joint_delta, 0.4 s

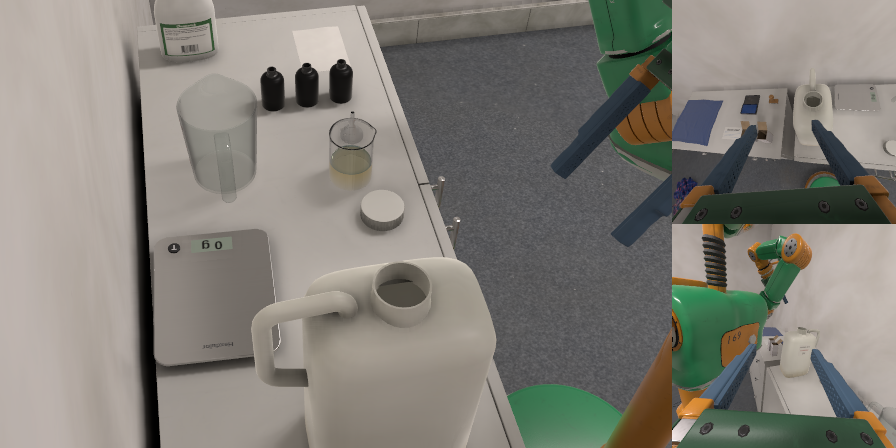R joints 45 53 -21 99 -29 90 -62, 274 -88 427, -36 93 -7, 93 36 5, 80. L joints 143 -6 19 128 49 95 -108, 68 371 471, 32 60 -73, 81 -58 -12, 80. Torso joints 875. Camera -7 876 965, 36 -55 -76, -83 -56 2

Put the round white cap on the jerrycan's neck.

R500499499498500501500500 L478494503519505499505500
